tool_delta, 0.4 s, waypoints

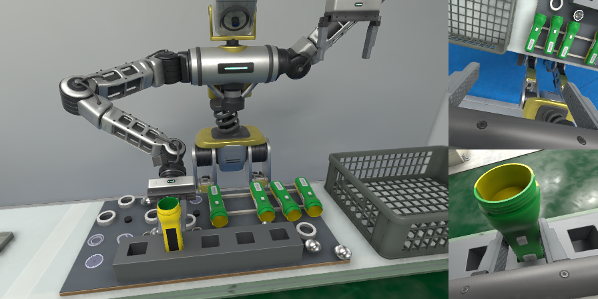R -124 405 431, 10 48 -87, -99 0 -12, 38. L 297 68 671, 0 100 0, -99 0 -12, 110. Base. Camera 520, -1 44 90, 100 2 0

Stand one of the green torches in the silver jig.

R489500505500499500513 L500500500 B500500500
